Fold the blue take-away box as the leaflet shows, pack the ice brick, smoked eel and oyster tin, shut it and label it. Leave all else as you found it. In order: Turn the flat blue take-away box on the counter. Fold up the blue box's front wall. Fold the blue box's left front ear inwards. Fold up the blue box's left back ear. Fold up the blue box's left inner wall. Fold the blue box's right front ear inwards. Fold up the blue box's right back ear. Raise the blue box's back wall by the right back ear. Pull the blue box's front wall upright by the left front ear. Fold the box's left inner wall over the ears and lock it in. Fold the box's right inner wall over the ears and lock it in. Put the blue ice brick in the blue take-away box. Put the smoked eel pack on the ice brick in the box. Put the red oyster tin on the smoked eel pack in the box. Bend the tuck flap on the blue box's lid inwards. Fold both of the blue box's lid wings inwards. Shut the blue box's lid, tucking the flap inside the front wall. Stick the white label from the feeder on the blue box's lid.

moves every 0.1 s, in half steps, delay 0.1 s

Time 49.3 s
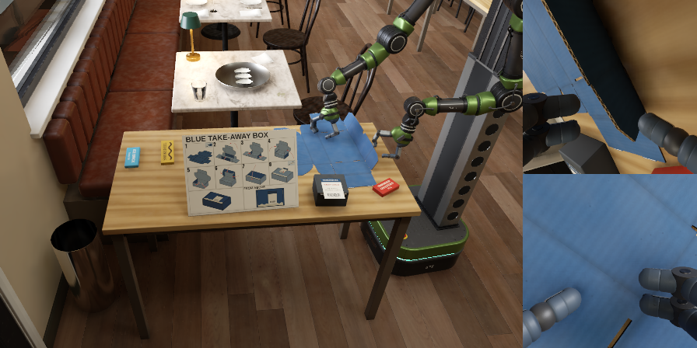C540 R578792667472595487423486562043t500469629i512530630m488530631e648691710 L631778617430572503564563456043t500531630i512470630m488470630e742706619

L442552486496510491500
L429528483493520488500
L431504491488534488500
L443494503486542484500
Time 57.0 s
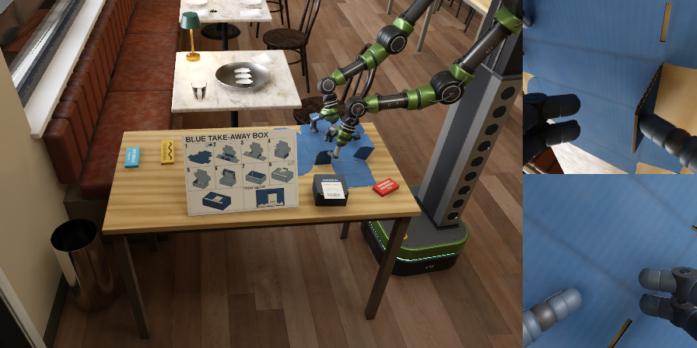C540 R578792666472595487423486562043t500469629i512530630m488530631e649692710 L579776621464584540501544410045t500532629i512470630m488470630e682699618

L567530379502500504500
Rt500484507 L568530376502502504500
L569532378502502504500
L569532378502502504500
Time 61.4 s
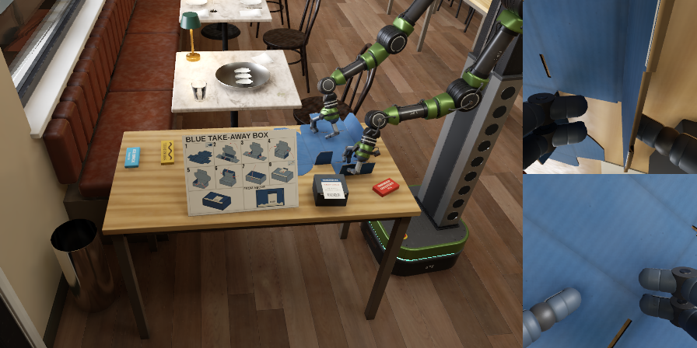C540 R578792666472595487423486562044t500469629i512530630m488530631e649691710 L596783597459590517508523403030t500522628i512475629m488476630e700705617

Lt500496499i500504500m500504500
Lt500496499i500504499m500504499
Lt500495498i500504499m500504499
Lt500495498i500504499m500504499
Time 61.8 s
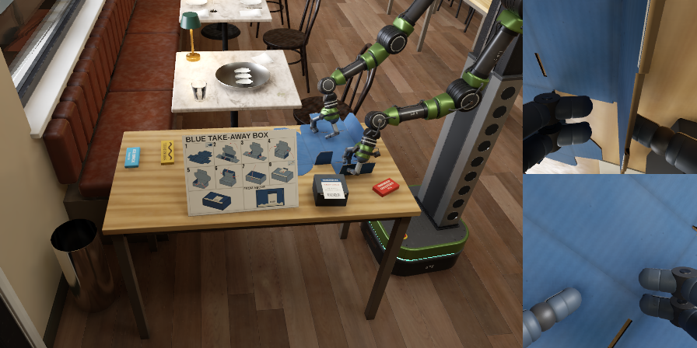C540 R578792666472595487423486562043t500470629i512530630m488530631e649691710 L596783597459590517508522403022t500518627i512479629m488480629e699705616

Lt500495498i500504499m500504499
Lt500495499i500504499m500504499
Lt500495499i500504499m500504499
Lt500495499i500504499m500504499
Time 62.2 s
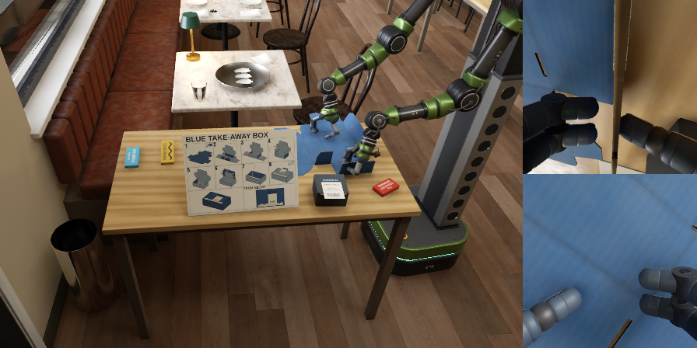C540 R578792666472595487423486562043t500470629i512530630m488530631e649691710 L596783597459590517508522403012t500514625i512484628m488484628e699705616

Lt500495498i500504499m500504499
Lt500495498i500505499m500505499
Lt500495498i500505499m500505499
Lt500495499i500504500
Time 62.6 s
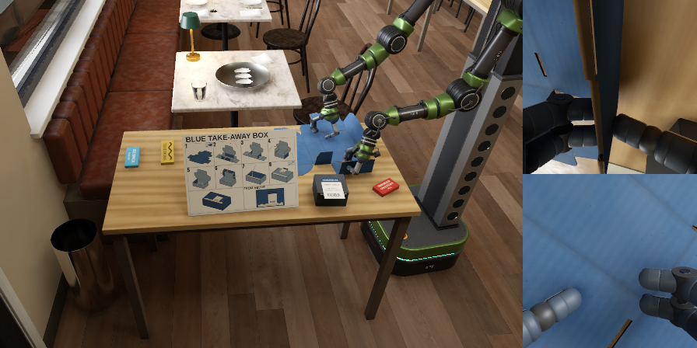C540 R578792666472595487423486562043t500470629i512530630m488530631e649691710 L596783597459590517508522403003t500509624i512488627m488489627e699705616

Rt500484507 Lt500495498i500504499m500504499
Lt500494498i500505499m500505499
L500484504t500493497i500506498m500506498
L499452512i500506498m500506498
L496420526t500492496i500507497m500507497
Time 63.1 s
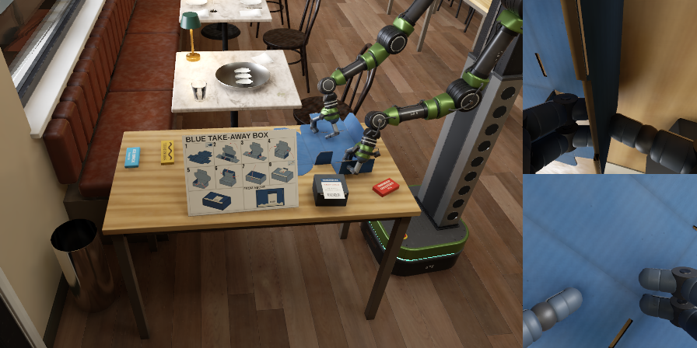C540 R578792666472595487423486562043t500470629i512530630m488530631e649692710 L596783597459590517508523403000t500506625i512491628m488491628e700705617

L490406548
L486410572m500508496
Rt500483506 L483424595t500491495i500508496
L483446595
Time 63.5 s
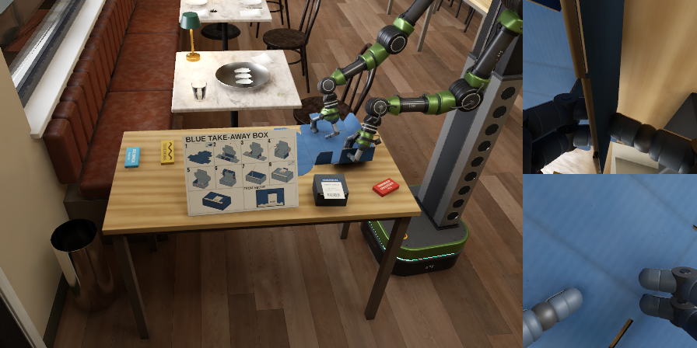C540 R578792666472595487423486562043t500470629i512530630m488530631e649692710 L595769603459590517508522403000t500506626i512491629m488491629e702706618

L488468567
Rt500482506 L495488518t500495496i500505497m500505497
L505504467t500500499i500500499m500501499
L511516434t500501499i500498499m500499499
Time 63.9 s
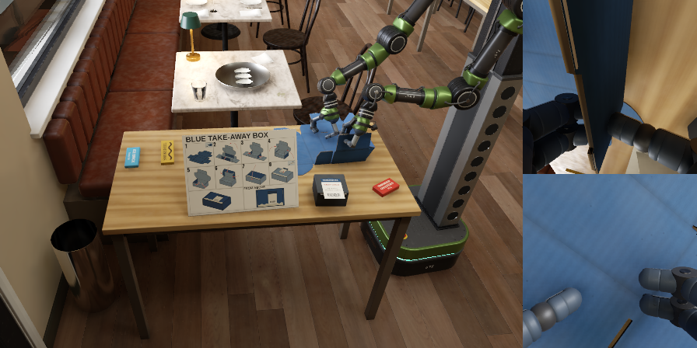C540 R578792666472595487423486562043t500470629i512530630m488530631e649692710 L593763615460590517508522403000t500506627i512491630m488491630e701706621

L514530422t500502499i500497499m500498499
L514532428t500503499i500496499m500497499
L513518446t500509501i500493500m500493500
L509486461t500518502i500485501m500485501
